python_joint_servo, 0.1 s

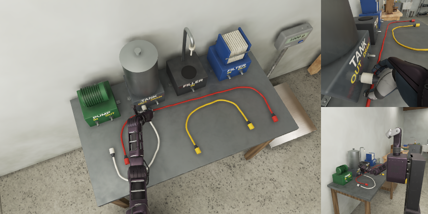R joints 43 12 20 50 -30 -59 107, 639 -432 51, 67 1 -74, -26 -94 -25, 48, tips 13 9 105, 20 69 106, 5 69 105, -8 34 55, -18 32 51. Torso joints 751. Base. Camera 29 -263 1488, 37 -17 -91, -47 -88 -3
arm.servo_j([0.752, 0.218, 0.342, 0.866, -0.515, -1.032, 1.861])
arm.gripper.move(0.048)
arm.move_thumb(0.013, 0.009, 0.105)
arm.move_index(0.020, 0.069, 0.106)
arm.move_middle(0.005, 0.069, 0.105)
arm.move_ring(-0.008, 0.034, 0.055)
arm.move_little(-0.018, 0.032, 0.051)
torso.move(0.751)
base.move(0.000, 0.000, 0.000)

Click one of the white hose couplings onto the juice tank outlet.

arm.servo_j([0.747, 0.217, 0.343, 0.875, -0.512, -1.034, 1.857])
arm.gripper.move(0.047)
arm.move_thumb(0.013, 0.010, 0.105)
arm.move_index(0.020, 0.069, 0.105)
arm.move_middle(0.005, 0.070, 0.105)
arm.move_ring(-0.009, 0.034, 0.055)
arm.move_little(-0.018, 0.033, 0.051)
